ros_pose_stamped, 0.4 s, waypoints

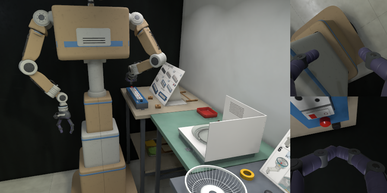R 310 -296 980, 78 -3 -63, 18 97 18, 0, tips 0 -9 141, 0 1 142. L -54 224 755, -18 -2 -98, 53 84 -11, 58, tips 0 38 146, 0 -37 147. Base. Camera -1388 47 1454, 91 -26 -34, -27 -96 1
right_pose: {position: {x: 0.3101, y: -0.2957, z: 0.9795}, orientation: {x: 0.121, y: 0.894, z: 0.042, w: 0.429}}
right_gripper: {position: 0.0000}
right_thumb: {thumb_x: 0.0000, thumb_y: -0.0092, thumb_z: 0.1414}
right_index: {index_x: 0.0000, index_y: 0.0011, index_z: 0.1421}
left_pose: {position: {x: -0.0543, y: 0.2241, z: 0.7552}, orientation: {x: -0.280, y: -0.956, z: 0.035, w: 0.083}}
left_gripper: {position: 0.0581}
left_thumb: {thumb_x: 0.0000, thumb_y: 0.0377, thumb_z: 0.1463}
left_index: {index_x: 0.0000, index_y: -0.0370, index_z: 0.1467}
base: {forward: 0.0000, left: 0.0000, turn_left: 0.000}

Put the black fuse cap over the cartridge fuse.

right_pose: {position: {x: 0.3090, y: -0.2952, z: 0.9801}, orientation: {x: 0.121, y: 0.894, z: 0.042, w: 0.429}}
right_thumb: {thumb_x: 0.0000, thumb_y: 0.0008, thumb_z: 0.1361}
right_index: {index_x: 0.0000, index_y: -0.0146, index_z: 0.1321}
left_pose: {position: {x: -0.0552, y: 0.2246, z: 0.7550}, orientation: {x: -0.280, y: -0.956, z: 0.035, w: 0.083}}
left_gripper: {position: 0.0588}
left_thumb: {thumb_x: 0.0000, thumb_y: 0.0383, thumb_z: 0.1459}
left_index: {index_x: 0.0000, index_y: -0.0381, index_z: 0.1467}
base: {forward: 0.0461, left: -0.0002, turn_left: 0.000}
